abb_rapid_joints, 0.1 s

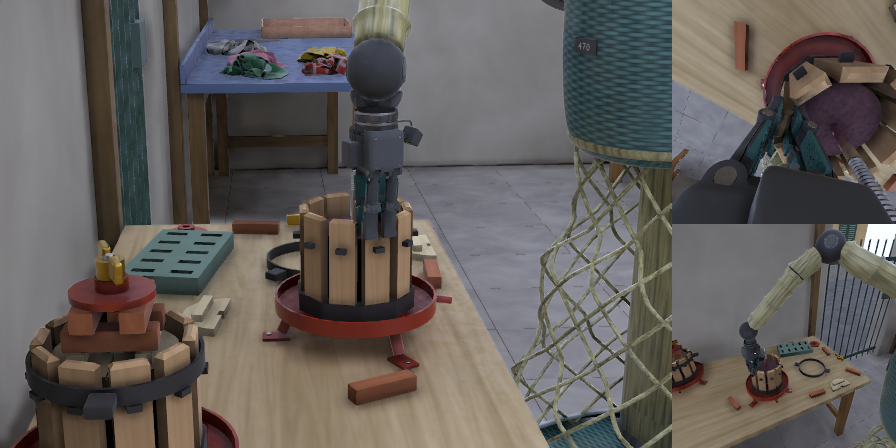R joints 121 -14 33 84 -31 -42 57, 738 192 931, 0 1 -100, -8 -100 -1, 13. Torso joints 713. Base. Camera 1421 1436 1363, -42 -86 -29, -90 44 0
MoveAbsJ [121.3,-13.9,32.5,84.3,-30.8,-42.4,56.9], vmax, fine, tool0;
g_MoveTo 13.2;
Set_torso [712.7];
Set_base [0.0,0.0,0.0];

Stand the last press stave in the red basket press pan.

MoveAbsJ [121.2,-14.1,32.3,84.3,-30.8,-42.3,57.1], vmax, fine, tool0;
g_MoveTo 0.4;
